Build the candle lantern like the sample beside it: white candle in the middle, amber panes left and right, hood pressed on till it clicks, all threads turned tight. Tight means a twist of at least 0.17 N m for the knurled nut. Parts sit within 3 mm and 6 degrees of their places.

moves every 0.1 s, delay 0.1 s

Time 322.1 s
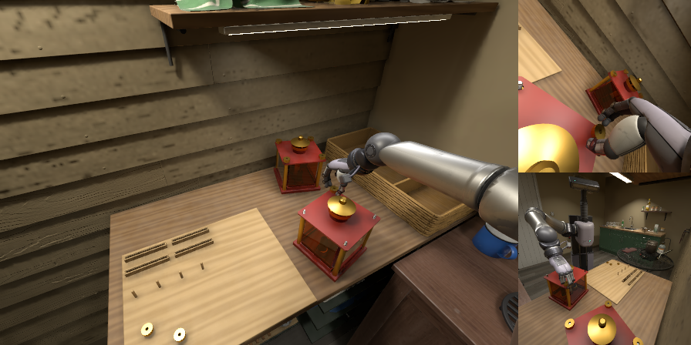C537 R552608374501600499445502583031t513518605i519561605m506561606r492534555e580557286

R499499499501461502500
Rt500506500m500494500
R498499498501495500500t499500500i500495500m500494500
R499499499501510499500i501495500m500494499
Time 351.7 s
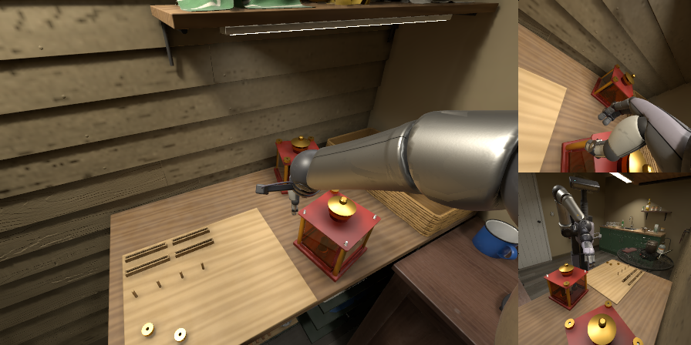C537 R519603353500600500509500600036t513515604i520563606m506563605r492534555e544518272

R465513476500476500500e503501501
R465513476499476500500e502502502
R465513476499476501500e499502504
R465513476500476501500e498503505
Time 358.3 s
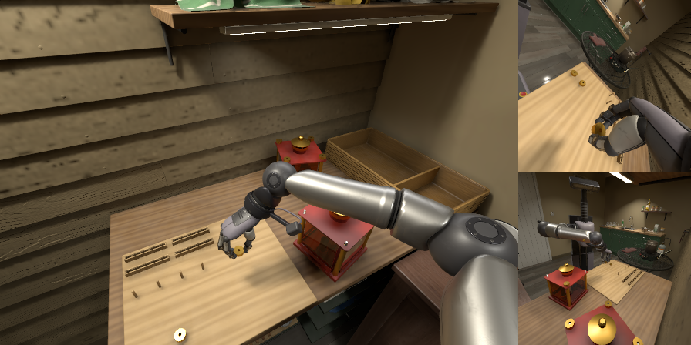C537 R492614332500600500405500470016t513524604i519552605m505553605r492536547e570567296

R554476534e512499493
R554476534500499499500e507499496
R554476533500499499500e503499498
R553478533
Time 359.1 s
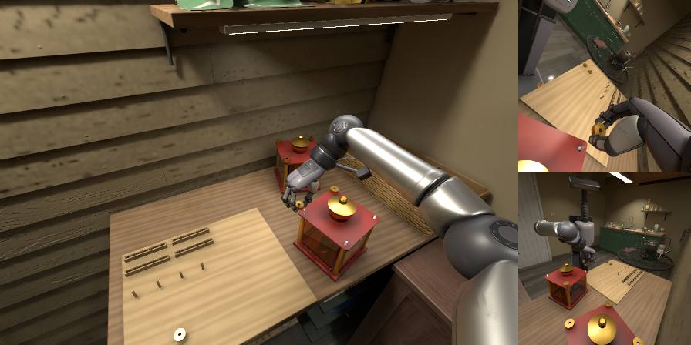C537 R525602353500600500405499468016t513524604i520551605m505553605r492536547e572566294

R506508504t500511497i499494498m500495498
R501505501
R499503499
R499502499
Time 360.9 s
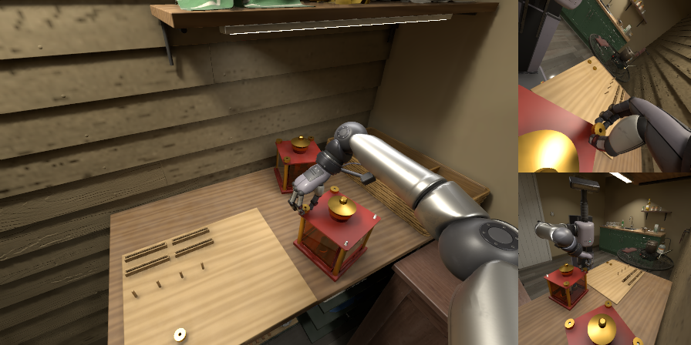C537 R528608354500600500405500468016t513524604i520552605m505554605r492536547e572568295

R499499499t501513496i498492498m501494498
Rt501514496m500493498
hold
Rm500493497
Ri499492497
hold
R499499500500502500500
R499499500500510500500t501513496m499494498
R499498499501520500500
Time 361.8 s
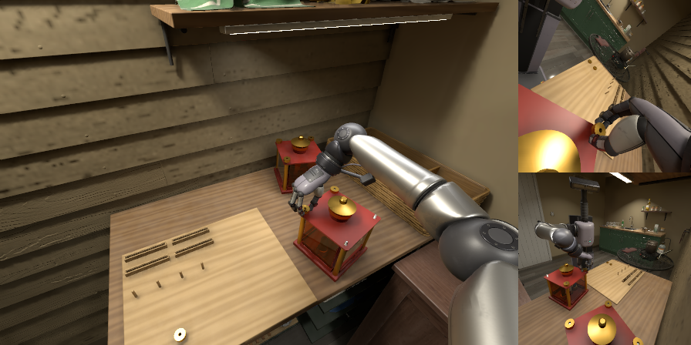C537 R528608354500600500405500469016t513524604i520551605m506554605r492536547e573568295

R499497499501528500500t501512496i498493498
R499497499501533500500t501513496
R499497500500543499500m500493497
R498498500500553499500e530489471
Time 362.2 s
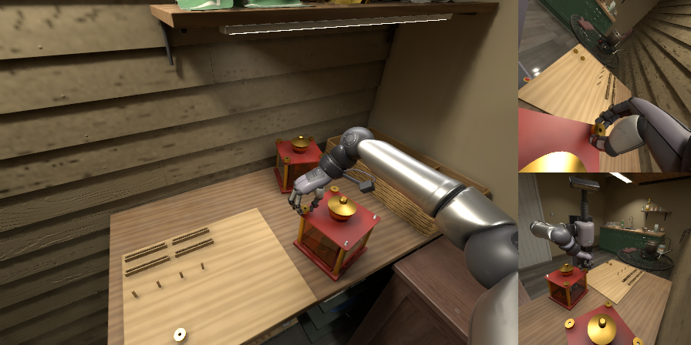C537 R528608354500600500400500495016t513524604i520552606m505554605r492536547e579567290

R498498500501561500500
R498498500501564500500
R498497500501563501500
R498497500501561501500e495461487
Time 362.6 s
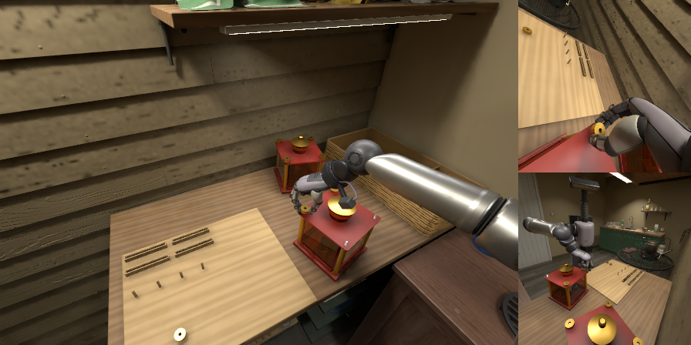C537 R528608355502600499417502556016t513524604i520552606m505554605r492536547e587561281

R498497500501560501500
R499497500501561500500
R499497501501562500500e469469510
R499497501501564500500
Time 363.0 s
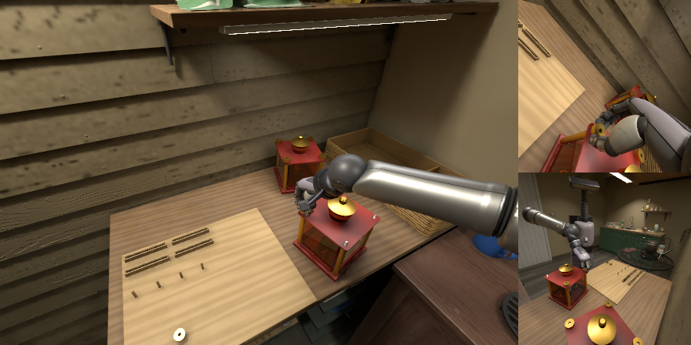C537 R528608354501600498482502598016t512524604i519552606m505554605r492536547e581546279

R499497501501565500500
R500497500501566500500e451484523
R500497500501566499500
R500498500501565499500t501511497i499494498m500495498e450499524
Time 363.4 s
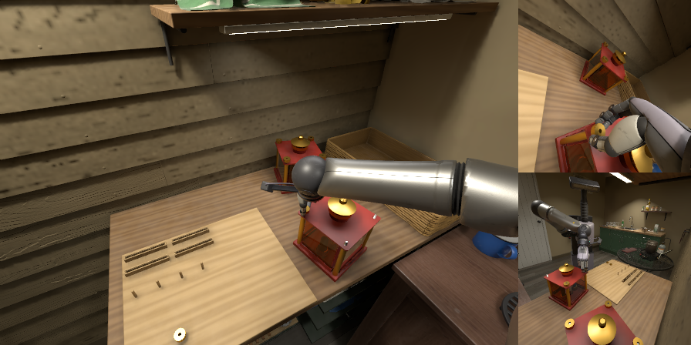C537 R528608355499600499554502584016t512524604i519551606m505554605r492536547e566540286

R499498499501550499500t501505499i500497499m500498499
R499498498t500501500i500501500m500501500
R499498498500494500500t501499500i500502500m500502500
R499498498500464500500t501497500i500504500m500503500e529498487
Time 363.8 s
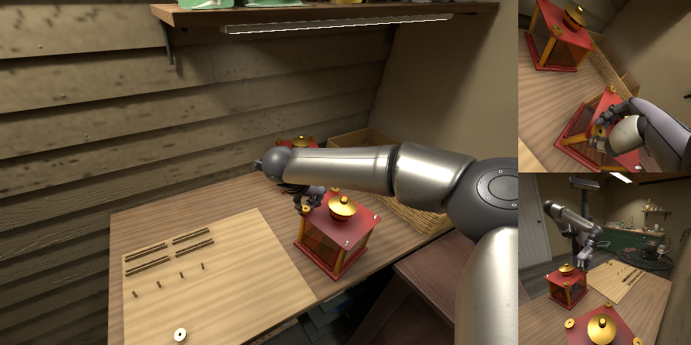C537 R528608355500600500588500547019t511522605i520552606m505555605r492536547e557540290

R500499498500442500500t501496500i500504500m500504500
R500499498500433500500t500495500i500508500m500505500r500499503e555508475
R499500498500430500500t500497500r500499504
R498499498500429500500r500499504
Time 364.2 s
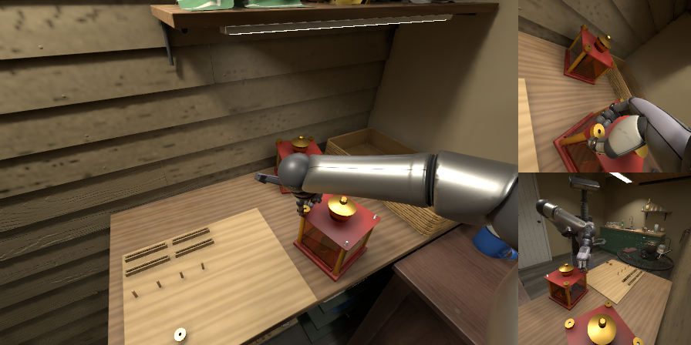C537 R528608355500600499544501590028t512518605i519558606m505560605r492535548e573542283

R498499499500432500500r500499505e543527481
R499498499500436500500r500499504
R500499500500439501500r500499504
R500499500501440501500e517537503
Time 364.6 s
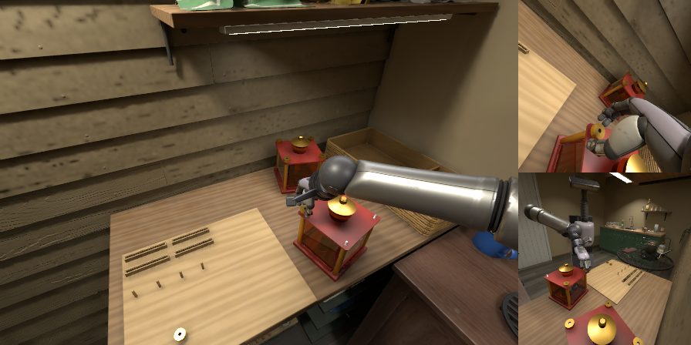C537 R528608355501600499469502595031t512517605i519561606m505561605r492534554e585551278

R500499500501440501500
R500500500501437500500
R499499500500433500500e483528527
R498499499500430501500
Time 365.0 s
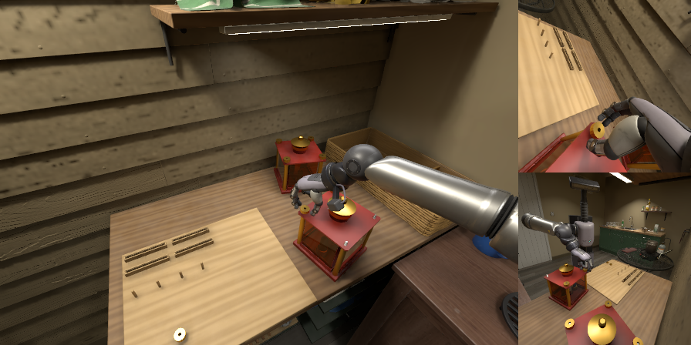C537 R528608355501600499420501560031t512517605i519561606m505561605r492534556e587559281

R498499499500428502500
R498499499500428502500
R498499499500431501500t500504500i500496500m500497500
R498498498500450501500t500506500i500494500m500495500
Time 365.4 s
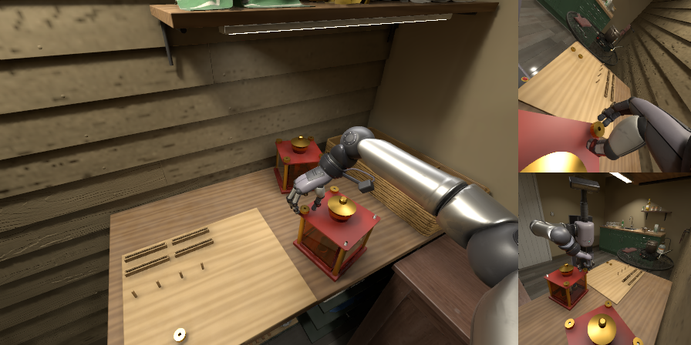C537 R528608355501600500404500473031t512517605i519561606m505561605r492534556e570566296

hold
R500498498t500505500i500494500m500495500
R501499498501501499500t501500500i500494500m500495500
R500500499501521499500t500499500i500496500m500495500e524501490
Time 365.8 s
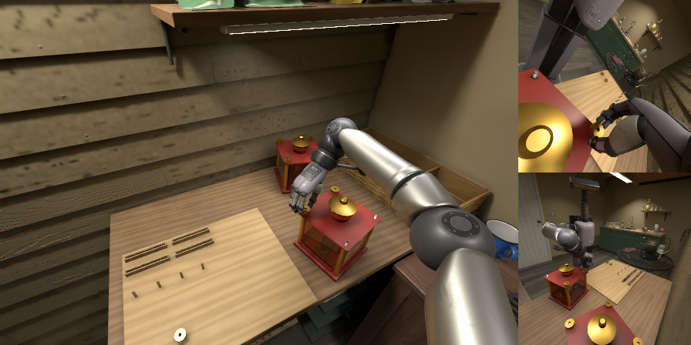C537 R528608355500600500418500443021t512522605i519555606m505556605r492534556e563567299

R499500500501544499500t501503499i500498499m500499499
R500500500500561499500t501509498i500496499m500499499r500500499
R501499499500569500500t501514496i499494497m500498498r500500497
R499498499500571500500t502513496i499492497m500496498e546486461
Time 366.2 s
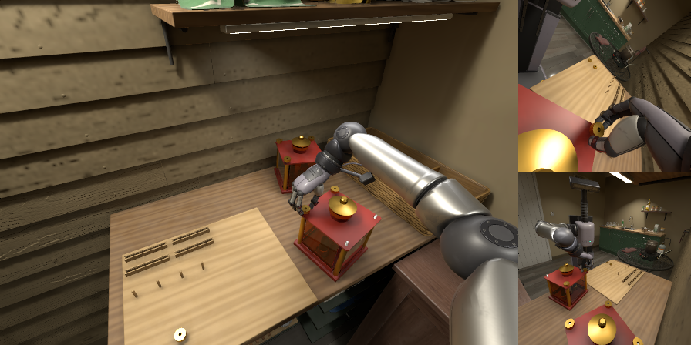C537 R528608355501600500403502477018t512523604i520554606m505553605r492534555e574566293

R498498499501571501500t502512497i498491497m500494498
R497498499502569501500t503511497r500500498e522471468
R496498499502565501500r500500498e502451475
R496498498501562501500m499496499r500500498e477430482
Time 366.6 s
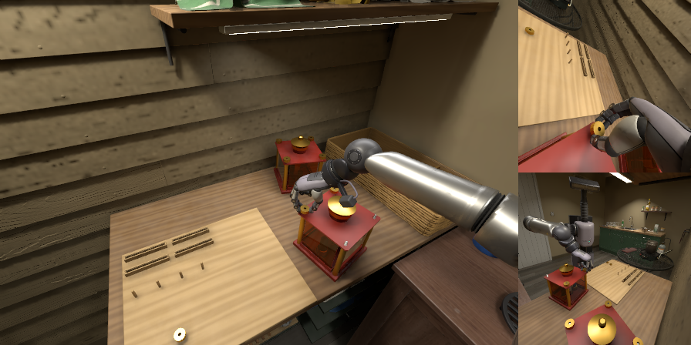C537 R528608355502600499417502556016t511525604i520553605m506553604r492534552e586560282

R496499498501561501500e446413486
R498498499501562501500t505513497i499494499r500500498e424415489
R500498499501564500500
R500498500501565500500t508514496r500501498
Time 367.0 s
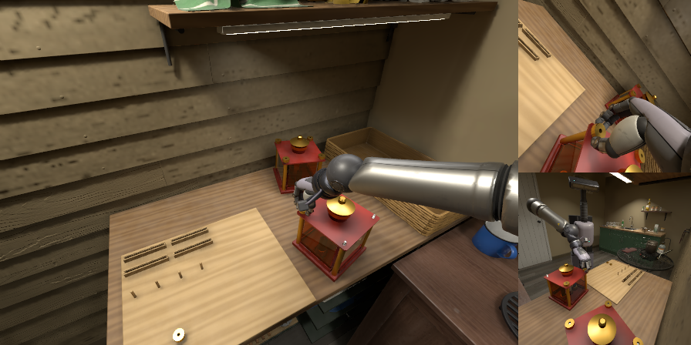C537 R527608355500600499482501598016t508524604i520552605m505553605r492534550e566529276

R500498500501568499500e423476506
R499498500501570499500
R498498500501571499500t505512497i499492497r500501499
R497499500500566499500e450514521
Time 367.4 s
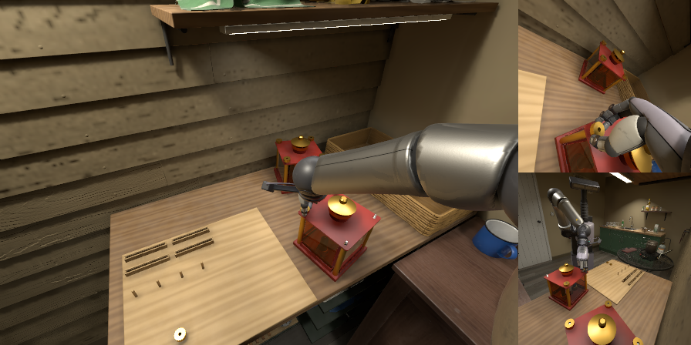C537 R529608355499600499556501583016t512524604i520553606m505552605r492535548e543524279

R497499500500546499500
hold
hold
hold
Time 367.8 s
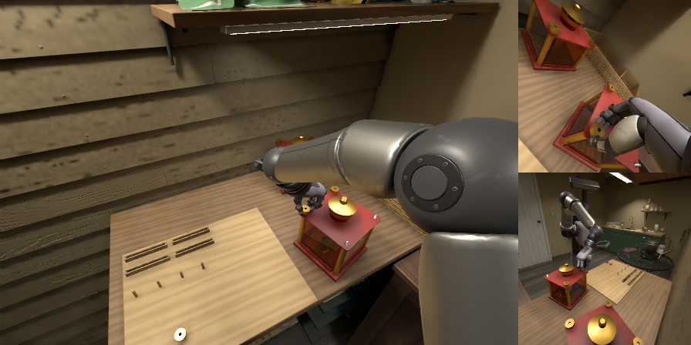C537 R529608355500600500589500546016t511524604i520552605m505552605r492535548e535527283

hold
Rt503510498i499495499m500498499r500501499
R498499500499496500500t501503500i500499500m500499500r500501500
R498499500499477500500t500499500i500501500m500501500r500499500
R498499500499455500500t500498500i500502500m500502500r500499501e531487485
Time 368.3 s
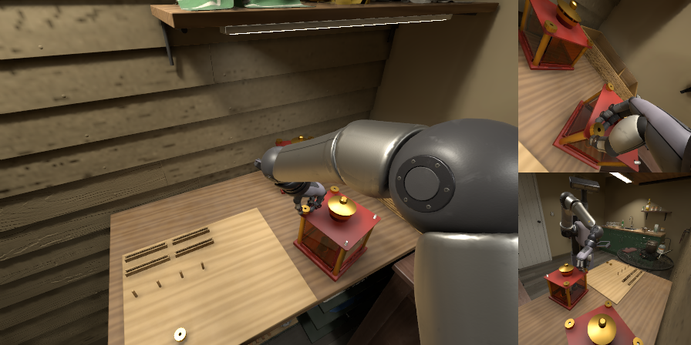C537 R529608355500600500588500547017t511523605i520553606m505552605r492536547e536526283

R498499499500438500500t500497500i500503500m500504500
R498499498500431501500t500496500i500505500m500505500e559495482
R498500498500431501500t501495500i500506500m500507500r500499503
R498500498500433501500t501497500r500499505e576522492
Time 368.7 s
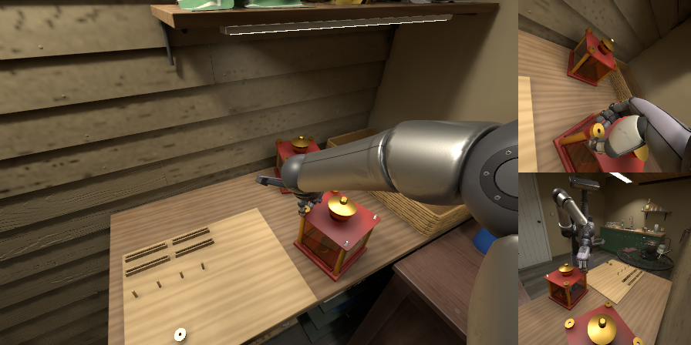C537 R529608355500600499539501592026t511519605i520557606m505557605r492535548e553524277

R498500499500437500500t501499500e580539498
R499499500500440500500r500500504
R500499500501443500500r500500503
R501498500501443501500
